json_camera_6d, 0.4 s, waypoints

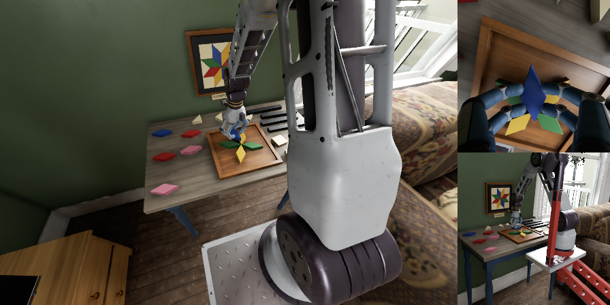R 25 -89 712, -1 65 76, 77 -48 41, 25, tips 18 -22 131, 18 19 131, -18 19 131, -18 -20 131. Camera 541, 0 -64 -76
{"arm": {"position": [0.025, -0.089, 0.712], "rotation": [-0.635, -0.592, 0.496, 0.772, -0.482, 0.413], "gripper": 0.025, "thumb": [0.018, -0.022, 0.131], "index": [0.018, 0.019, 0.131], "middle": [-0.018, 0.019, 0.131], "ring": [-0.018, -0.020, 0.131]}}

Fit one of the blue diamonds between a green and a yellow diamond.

{"arm": {"position": [0.024, -0.086, 0.714], "rotation": [-0.627, -0.597, 0.501, 0.779, -0.477, 0.407], "gripper": 0.010, "thumb": [0.018, -0.008, 0.124], "index": [0.018, -0.002, 0.119], "middle": [-0.018, -0.002, 0.119], "ring": [-0.018, 0.002, 0.118]}}
